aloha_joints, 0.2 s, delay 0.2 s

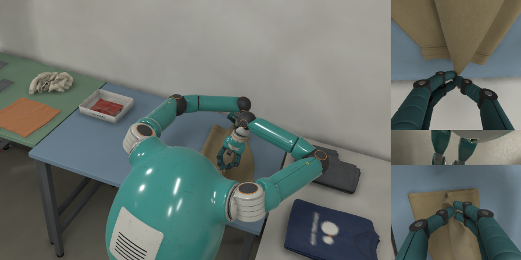R joints 107 46 -64 118 107 -86 -9, 333 6 962, -19 17 -97, -26 94 22, 0, tips 0 -11 145, 12 2 147, -12 3 146. L joints 100 40 -67 70 49 -88 -19, 709 173 903, 48 33 -82, -38 91 14, 0, tips 0 6 146, 12 -9 147, -12 -7 147. Torso joints 419. Base. Camera -826 -578 2093, 67 43 -60, 59 -80 9
[1.741, 0.691, -1.177, 1.221, 0.849, -1.538, -0.323, 0.00, 0.000, 0.006, 0.146, 0.012, -0.009, 0.147, -0.012, -0.007, 0.147, 1.875, 0.802, -1.110, 2.068, 1.870, -1.498, -0.158, 0.00, 0.000, -0.011, 0.145, 0.012, 0.002, 0.147, -0.012, 0.003, 0.146, 0.419, 0.000, 0.000, 0.000]

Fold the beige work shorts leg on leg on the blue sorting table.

[1.718, 0.810, -1.134, 1.364, 0.883, -1.546, -0.331, 0.00, 0.000, -0.004, 0.141, 0.012, -0.002, 0.144, -0.012, 0.001, 0.144, 1.982, 0.705, -1.102, 2.015, 1.916, -1.552, -0.070, 0.00, 0.000, 0.003, 0.138, 0.012, -0.010, 0.140, -0.012, -0.008, 0.140, 0.419, 0.000, 0.000, 0.000]
